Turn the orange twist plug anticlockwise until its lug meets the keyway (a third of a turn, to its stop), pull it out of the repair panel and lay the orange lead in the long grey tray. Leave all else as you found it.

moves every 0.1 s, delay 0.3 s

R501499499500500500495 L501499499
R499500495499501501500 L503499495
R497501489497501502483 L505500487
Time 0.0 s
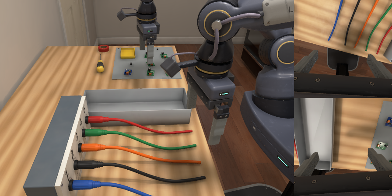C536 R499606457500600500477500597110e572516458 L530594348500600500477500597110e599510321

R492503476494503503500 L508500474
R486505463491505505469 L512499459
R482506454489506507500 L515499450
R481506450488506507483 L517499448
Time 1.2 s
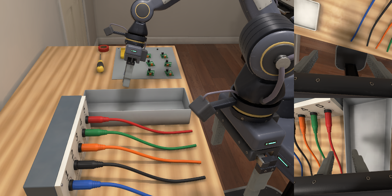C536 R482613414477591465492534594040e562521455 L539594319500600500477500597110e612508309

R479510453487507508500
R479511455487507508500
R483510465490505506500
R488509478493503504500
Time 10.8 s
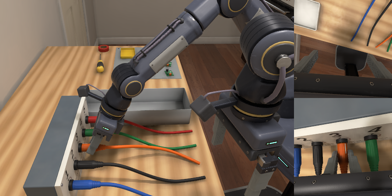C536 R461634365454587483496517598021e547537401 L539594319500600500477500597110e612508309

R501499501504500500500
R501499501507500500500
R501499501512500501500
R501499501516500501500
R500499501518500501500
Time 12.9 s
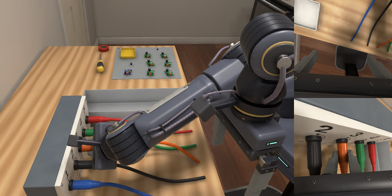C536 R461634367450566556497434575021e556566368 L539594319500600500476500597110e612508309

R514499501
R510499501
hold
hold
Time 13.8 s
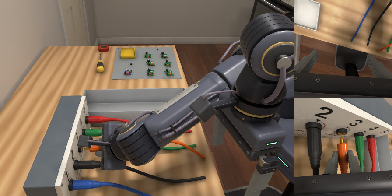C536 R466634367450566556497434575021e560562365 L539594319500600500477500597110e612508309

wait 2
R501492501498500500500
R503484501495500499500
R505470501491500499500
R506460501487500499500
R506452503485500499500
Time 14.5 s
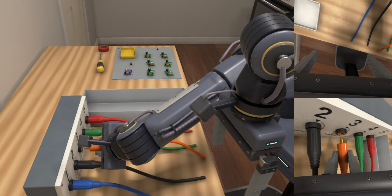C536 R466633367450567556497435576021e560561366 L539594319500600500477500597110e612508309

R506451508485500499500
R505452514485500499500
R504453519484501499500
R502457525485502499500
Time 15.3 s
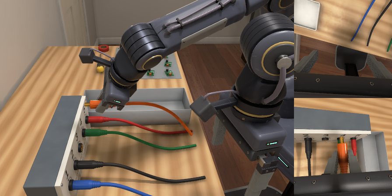C536 R469599374452584526497468595021e567526387 L539594319500600500477500597110e612508309

R495484548485503500500
R495490550490503500500
R494494550496503500500
R494497551499503500500
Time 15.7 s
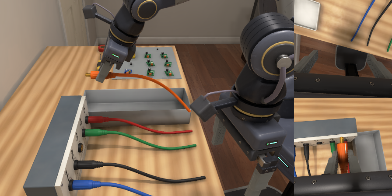C536 R468588390453588509501490600021e569516407 L539594319500600500477500597110e612508309

R494498551500503500500e496500519
R495499544e495502514
R495499537500502500500
R497500526
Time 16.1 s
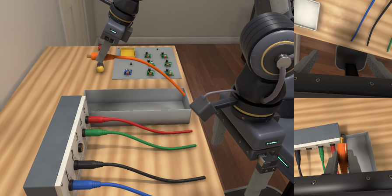C536 R465585411453588503505500600021e568513421 L539594319500600500477500597110e612508309

R499500515500501500500
R501499507
R501498502
hold
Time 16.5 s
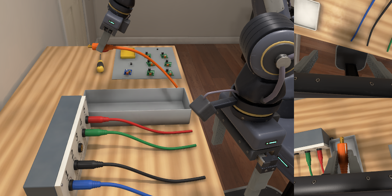C536 R463585427453588503508500600021e567513427 L539594319500600500477500597110e612508309

hold
hold
hold
hold
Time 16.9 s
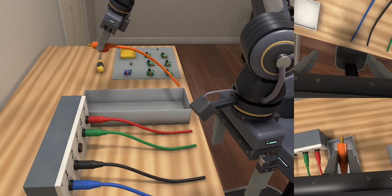C536 R463585429453588504508500600021e567514428 L539594319500600500477500597110e612508309

R502499499
hold
hold
R501499500
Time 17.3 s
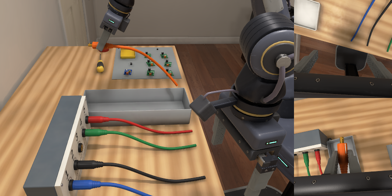C536 R463585429453588504508500600021e567514428 L539594319500600500477500597110e612508309

hold
hold
hold
hold
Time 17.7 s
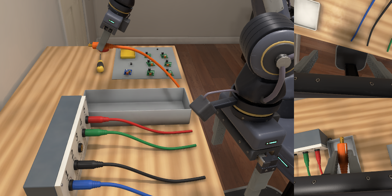C536 R463585428453588504508500600021e567514428 L539594319500600500477500597110e612508309

hold
hold
R502506500
R502515500
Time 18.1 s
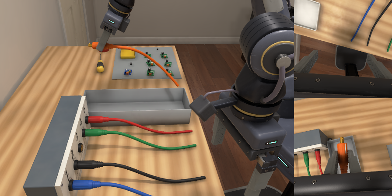C536 R463585428453588504508500600021e567514428 L539594319500600500477500597110e612508309

R501529500
R501540500
R501547500
R500549500
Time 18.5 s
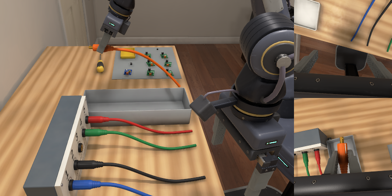C536 R463588428453588504508500600021e566514427 L539594319500600500477500597110e612508309

R497549499
R495550500
R493549499
R492548500
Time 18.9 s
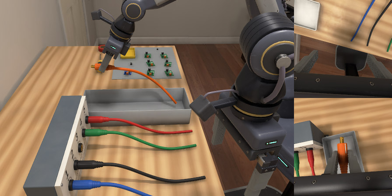C536 R462607428453588504508500600021e560518426 L539594319500600500477500597110e612508309

R492544499
R492541499
R494533500
R497529500
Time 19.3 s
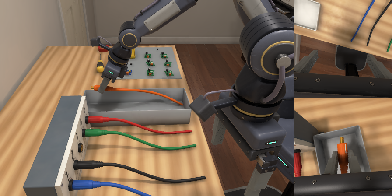C536 R459627428453588504508500600021e549527424 L539594319500600500477500597110e612508309

R499523500
R500518499
R501513500
R500507500
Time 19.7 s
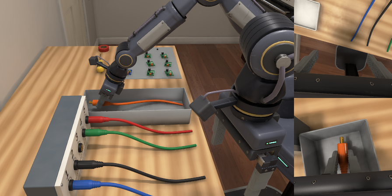C536 R456643428453588504508500600021e541537423 L539594319500600500477500597110e612508309

R501503500
hold
hold
hold
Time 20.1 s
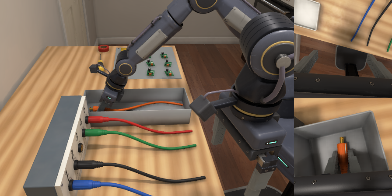C536 R456649428453588504508500600021e538541423 L539594319500600500477500597110e612508309

R501499500500500500519
hold
hold
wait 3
R502495500
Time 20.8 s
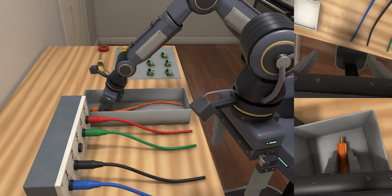C536 R456650428453588504508500600027e538541423 L539594319500600500477500597110e612508309

R505488501
R509476501
R514464501
R517454500
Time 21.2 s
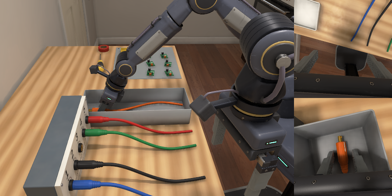C536 R456649428453588504508500600040e538541423 L539594319500600500477500597110e612508309

R519449501
R519448501
R519451501
R516459501
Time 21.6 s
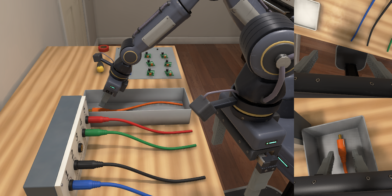C536 R461636428453588504508500600040e546531424 L539594319500600500477500597110e612508309

R511471501
R506483501
R503493500
hold
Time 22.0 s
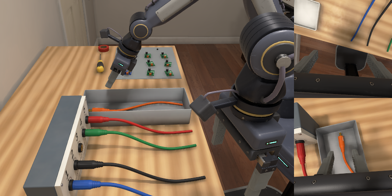C536 R468616429453588504508500600040e559518426 L539594319500600500477500597110e612508309

R501499500
hold
hold
hold
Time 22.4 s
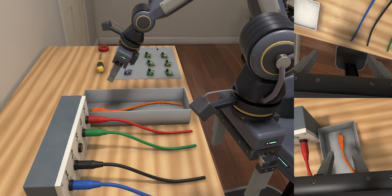C536 R470612429453588504508500600040e562516426 L539594319500600500477500597110e612508309

hold
hold
hold
hold
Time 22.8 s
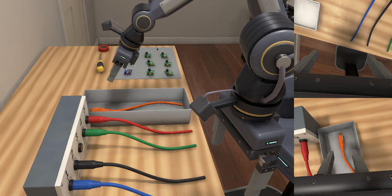C536 R470612429453588504508500600040e562516426 L539594319500600500477500597110e612508309

hold
hold
hold
hold
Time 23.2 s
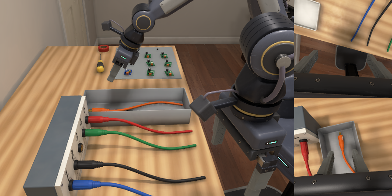C536 R470612429453588504508500600040e562516426 L539594319500600500477500597110e612508309

done
